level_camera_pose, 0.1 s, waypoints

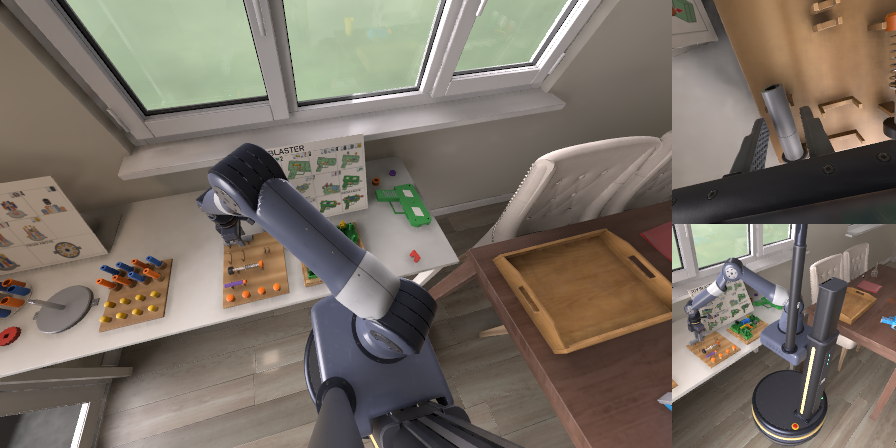R -349 734 396, 0 100 1, 25 1 -97, 36. Base. Head -13 58. Camera 1518, 0 85 53, 100 0 0
R413683349500600501525501403036 B500500500 E500500

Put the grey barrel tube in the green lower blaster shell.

R413684349499600501523501403013 E500499
